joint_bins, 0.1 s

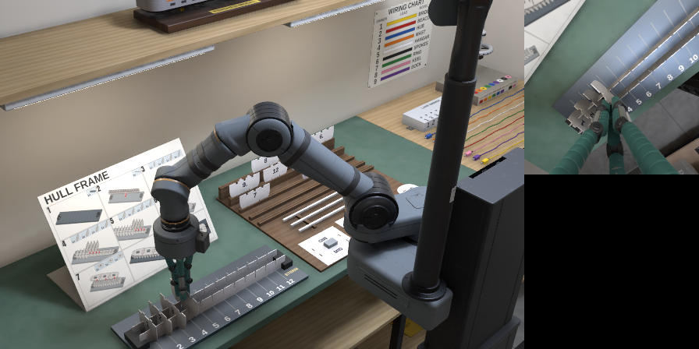R joints -68 16 43 88 -16 58 -142, 374 474 87, 0 -2 -100, 0 -100 2, 5. Torso joints 808. Base. Camera -616 1095 1125, 64 -56 -53, -65 -76 1

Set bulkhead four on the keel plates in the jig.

128 128 130 128 129 125 129 0 128 128 128 128
